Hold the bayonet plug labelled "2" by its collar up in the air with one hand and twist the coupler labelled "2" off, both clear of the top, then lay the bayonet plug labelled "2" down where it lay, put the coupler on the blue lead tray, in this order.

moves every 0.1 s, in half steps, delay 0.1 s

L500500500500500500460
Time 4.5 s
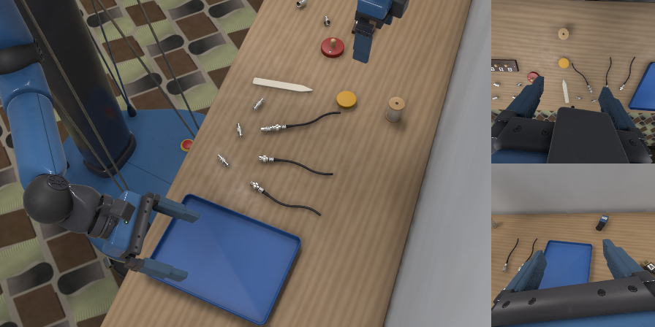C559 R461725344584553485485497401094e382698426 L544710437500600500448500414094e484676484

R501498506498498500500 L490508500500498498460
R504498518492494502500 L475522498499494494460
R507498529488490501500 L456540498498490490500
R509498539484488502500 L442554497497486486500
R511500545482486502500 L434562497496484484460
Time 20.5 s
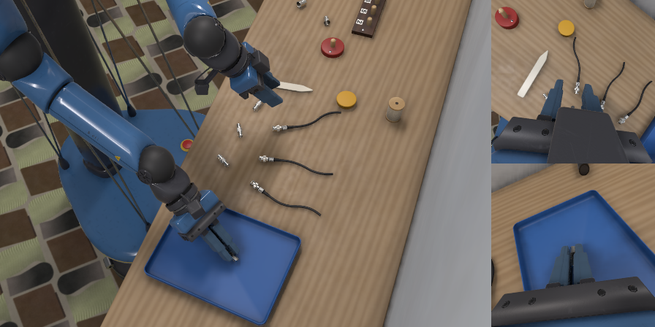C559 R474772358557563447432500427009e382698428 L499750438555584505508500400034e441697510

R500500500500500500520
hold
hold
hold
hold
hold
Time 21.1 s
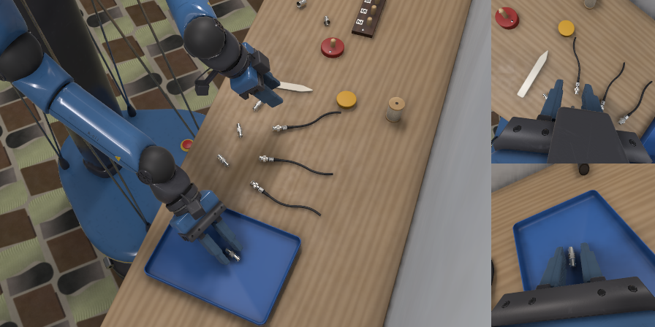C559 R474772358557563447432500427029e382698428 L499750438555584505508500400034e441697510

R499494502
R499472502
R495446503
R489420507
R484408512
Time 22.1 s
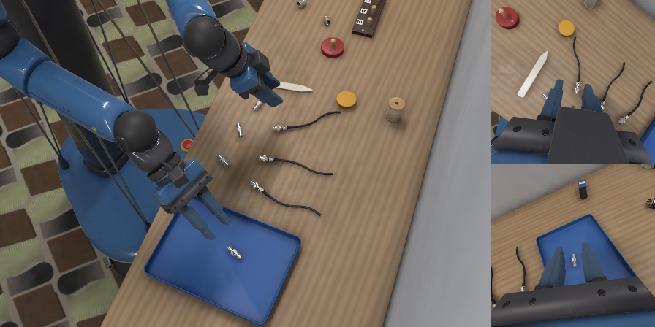C559 R470748361557563447432500427029e371697435 L499750438555584505508500400034e441697510

hold
hold
hold
hold
hold
hold
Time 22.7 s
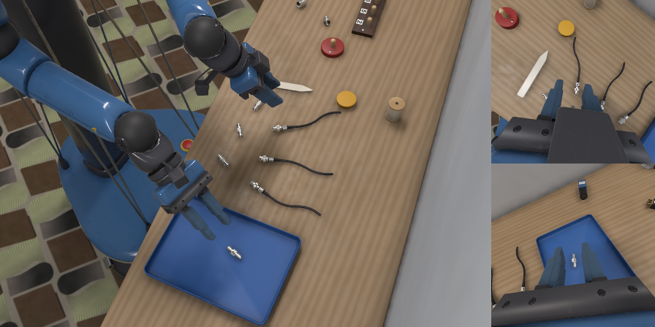C559 R470748361557563447432500427029e371697435 L499750438555584505508500400034e441697510

hold
hold
hold
hold
hold
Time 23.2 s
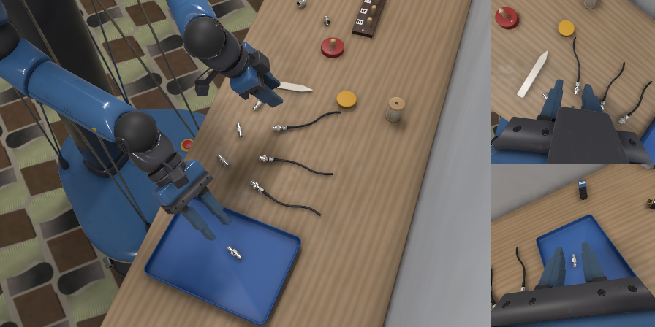C559 R470748361557563447432500427029e371697435 L499750438555584505508500400034e441697510

done
